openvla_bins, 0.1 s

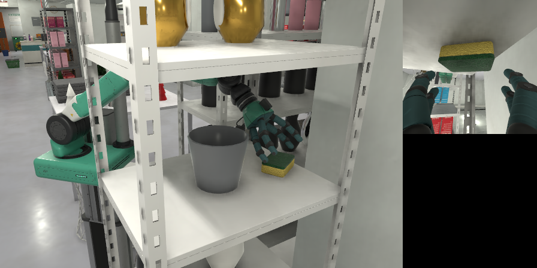R 222 37 856, 55 79 -28, 67 -22 71, 126, tips 18 -72 146, 18 71 146, -18 71 146, -18 -72 146. Camera 396, 0 -94 -35

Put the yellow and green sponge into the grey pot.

130 134 128 132 125 128 247 128 128 128 128 125 127 128 125 128 128 131 127
